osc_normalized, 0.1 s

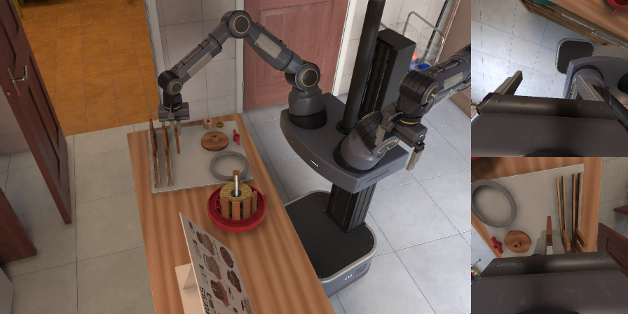R 574 -294 182, 1 -1 -100, 92 -39 1, 10. L 180 359 404, 0 0 -100, 0 -100 0, 110. Base. Camera 1014 874 1233, -37 -62 -69, -85 52 0

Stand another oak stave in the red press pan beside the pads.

[-0.063, 0.131, 0.001, -0.011, 0.004, -0.020, 1.00, 0.000, 0.000, 0.000, 0.000, 0.000, 0.000, -1.00, 0.000, 0.000, 0.000]
